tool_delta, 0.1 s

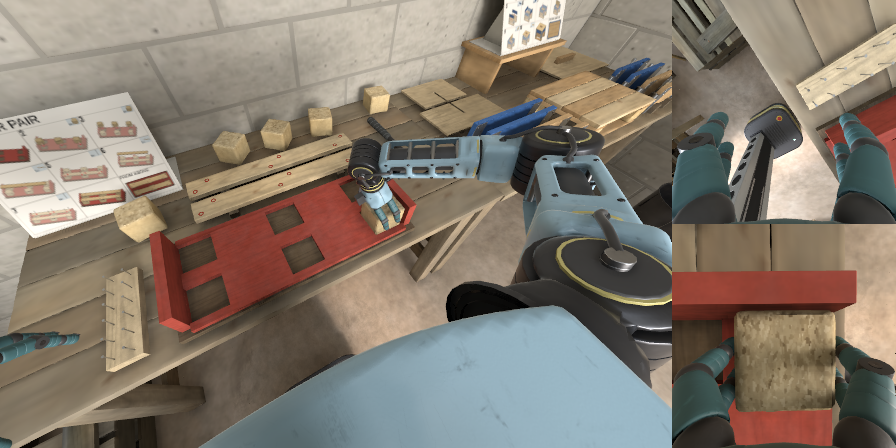R 128 547 434, 30 94 16, 47 0 -88, 90, tips 19 -52 131, 19 54 132, -19 54 132, -19 -52 131. L -456 430 9, 0 100 0, 8 0 100, 112, tips 19 66 131, 19 -66 131, -19 -66 131, -19 66 131. Base. Head -28 55. Camera 588, 0 82 57, 100 0 0

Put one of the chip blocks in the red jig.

R500499500500500500515t500492500i500508500m500509500r500492500 L500500500 B500500500
